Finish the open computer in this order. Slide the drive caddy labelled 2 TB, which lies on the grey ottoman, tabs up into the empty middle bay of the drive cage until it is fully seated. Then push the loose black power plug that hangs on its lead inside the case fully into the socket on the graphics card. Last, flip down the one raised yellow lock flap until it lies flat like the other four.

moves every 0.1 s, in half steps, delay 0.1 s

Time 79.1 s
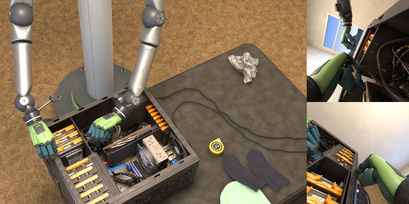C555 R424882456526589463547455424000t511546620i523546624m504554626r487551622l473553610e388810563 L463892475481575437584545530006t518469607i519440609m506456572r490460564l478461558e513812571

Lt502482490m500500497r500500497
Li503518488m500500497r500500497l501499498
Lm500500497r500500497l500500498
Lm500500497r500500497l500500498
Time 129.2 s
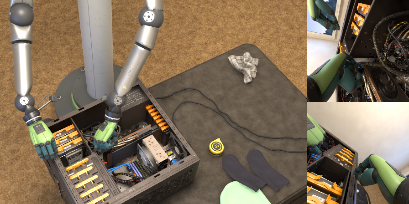C555 R424882456526589463547455424000t511546620i522548625m504554626r487551622l473553610e389810564 L474898470534586462581494558006t519468607i518440609m506455563r490457556l478458551e511798556

L507498495498504502500
L505500493498504502500
L507502493498502502500
L507502495
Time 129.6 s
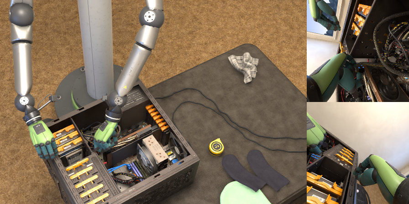C555 R424882456526589463547455424000t511546620i522548625m503554626r487551622l473553610e389810564 L473898470532586461582496557006t520468607i518440609m506455563r490457556l478458551e510798556

L509504495
L509506495
hold
hold
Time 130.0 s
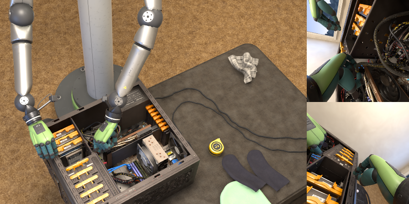C555 R424882456526589463547455424000t511546620i522548625m504554626r487551622l473553610e389810564 L473898469531586460582497557006t519468606i518440609m506455563r490457556l478458551e510798556

L512504498
L512502498
L513502496
hold
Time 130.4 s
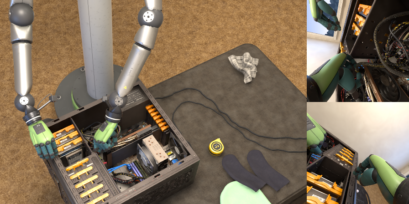C555 R424882456526589463547455424000t511546620i522548625m503554626r487551622l473553610e388810564 L473898469531586460582497557006t520468606i518440609m506455563r490457556l478458551e510798556

L513502494
L515504494
hold
hold
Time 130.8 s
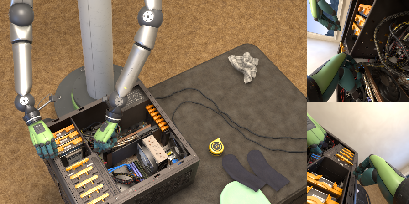C555 R424882456526589463547455424000t511546620i522548625m504554626r487551622l473553610e389810564 L473898469531586460582497557006t520468606i518439609m506455563r490457556l478458551e510798556

L515502494
hold
L515500494
hold
hold
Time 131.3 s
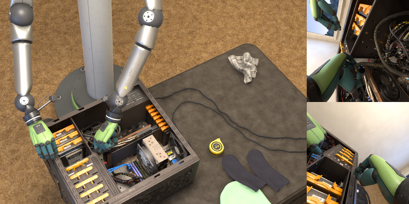C555 R425882456526589463547455424000t511546620i522548625m503554626r487551622l473553610e389810563 L474898469531586460582497557006t520468607i518440609m506455563r490457556l478458551e510798556

hold
hold
L511502498
hold
L511502498
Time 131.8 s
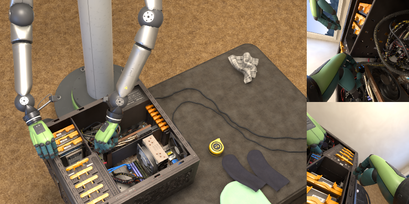C555 R424882456526589463547455424000t511546620i522548625m504554626r487551622l473553610e389810564 L474898469531586460582497557006t520468607i518440609m506455563r490457556l478458551e510799556

L511504498
hold
hold
L512504500
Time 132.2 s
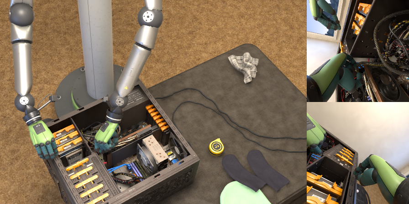C555 R424882456526589463547455424000t511546620i522548625m504554626r487551622l473553610e389810564 L474898469531586460582497557006t520468607i518440609m506455563r490457556l478458551e510799556

hold
Rt500499500
L512506500
hold
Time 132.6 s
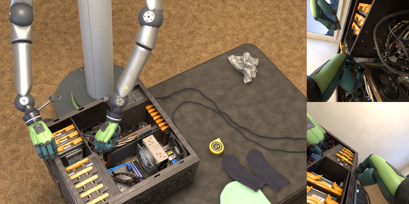C555 R424882456526589463547455424000t511545620i522548625m504554626r487551622l473553610e388810564 L474898469531586460582497557006t520468606i518439609m506455563r490457556l478458551e510799556

Rt501500500 L514506500
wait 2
L512506500
L512506502
hold
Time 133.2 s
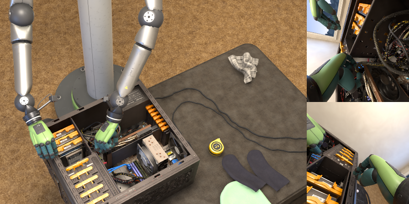C555 R424882456526589463547455424000t511545620i522548625m504554626r487551622l473553610e389810563 L474898470531586460582497557006t520468607i518439609m506455563r490457556l478458551e511799556

L510506502
L510508504
hold
hold
hold
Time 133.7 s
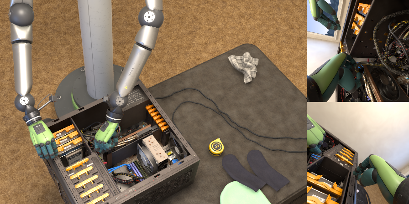C555 R424882456526589463547455424000t511545620i522548625m504554626r487551622l473553610e389810563 L474898470531586460582497557006t519468607i518439609m506455563r490457556l478458551e511799557

L510506504t499481489i504521486
hold
L510504502
hold
hold
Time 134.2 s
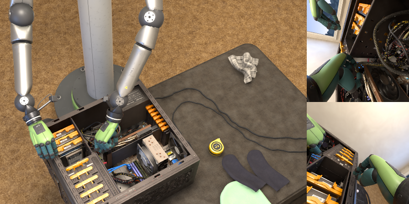C555 R424882456526589463547455424000t511545620i522548625m504554626r487551622l473553610e389810564 L474898470531586460582497557006t519468607i519439609m506455563r490457556l478458551e511799556

L510506502500502498500
L508508499501502496500
L509508497503502496500
L511508498505502497500
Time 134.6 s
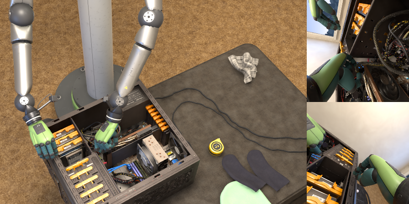C555 R424882456526589463547455424000t511545620i522548625m504554626r487551622l473553610e389810563 L474898469532586460582496557006t519468607i519440609m506455563r490457556l478458551e509798556

L511508498505500497500
L511508496
Lt500481489i503520488
hold
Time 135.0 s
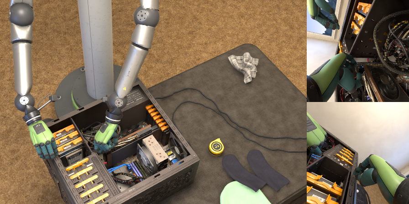C555 R424881456526589463547455424000t511545620i522548625m504554626r487551622l473553610e389810564 L474899469533587463582494557006t519469606i519440608m506455563r490457556l478458551e506796554

Rt501501501
hold
hold
L510508502
L510502500498502500500
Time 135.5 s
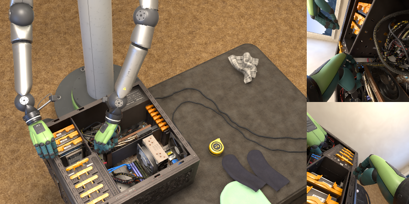C555 R424882456526589463547455424000t511546621i522549625m503554626r487551622l473553610e388810564 L474899469533587463582494557006t520468606i519440608m506455563r490457556l478458551e506796554

L510500500496502501500
L510498500494502501500
L508498499
L506500499498500500500
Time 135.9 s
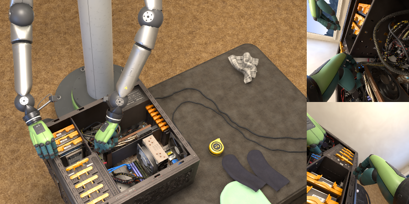C555 R424882456526589463547455424000t511546621i522549625m503554626r487551622l473553610e389810564 L474898469531586460582496557006t520468607i519440609m506455563r490457556l478458551e511798556

L506500499
L506500501
hold
Li504521486
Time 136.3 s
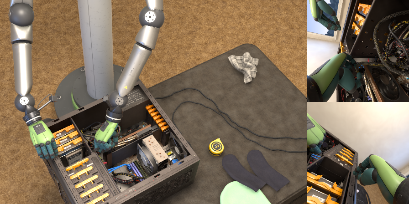C555 R425882456526589463547455424000t511546621i522549625m503554626r487551622l473553610e389809563 L474898470531586460582497557006t520468607i519440609m506455563r490457556l478458551e511799556

hold
hold
L508502499
hold
L510504500
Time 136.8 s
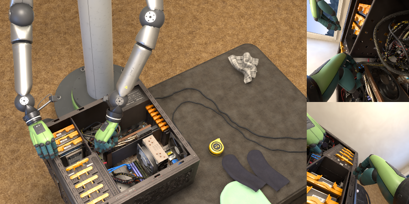C555 R424882456526589463547455424000t511546621i522549625m503554626r487551622l473553610e389810564 L474898470531586460582497557006t520468607i518440609m506455563r490457556l478458551e511799556

hold
L510504500
hold
L512504502
hold
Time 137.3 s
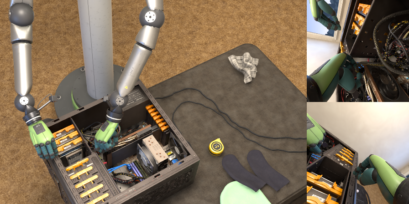C555 R424882456526589463547455424000t511546621i522549625m503554626r487551622l473553610e389810564 L474898470531586460582497557006t520468607i518440609m506455563r490457556l478458551e512799557

hold
L510504500503504496500
L508504499503508494500
L508504499503510494500
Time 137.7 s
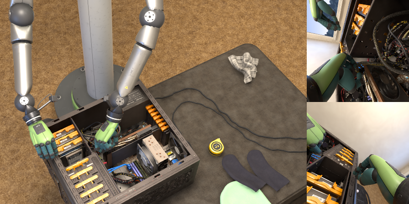C555 R424882456526589463547455424000t511546621i522549625m503554626r487551622l473553610e389810563 L474898470531586460583495555006t520468607i518440609m506455563r490457556l478458551e511798555

L510504500503510494500
L508504499503508494500
L511502498503508496500
hold
